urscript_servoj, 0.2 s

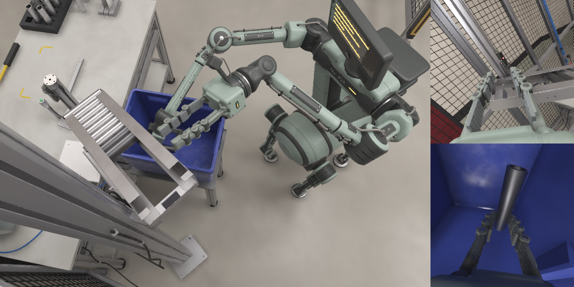R joints 98 30 -124 56 -85 55 -105, 781 -315 736, 34 -15 -93, 70 70 14, 29. L joints 128 6 -83 58 -144 69 41, 755 8 1438, 99 12 7, 13 -92 -36, 39. Torso joints 281. Camera 818 284 2049, -18 -32 -93, -82 56 -3
servoj([1.7160, 0.5154, -2.1697, 0.9856, -1.4776, 0.9633, -1.8272]) # right
rq_move(191) # right
servoj([2.2317, 0.1031, -1.4523, 1.0044, -2.5137, 1.1990, 0.7124]) # left
rq_move(169) # left
set_torso([0.281])

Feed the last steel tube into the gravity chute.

servoj([1.7942, 0.5300, -2.1505, 1.0072, -1.4514, 1.0432, -1.8526]) # right
rq_move(255) # right
servoj([2.2561, 0.1147, -1.4290, 1.1518, -2.4976, 1.3301, 0.7938]) # left
set_torso([0.283])
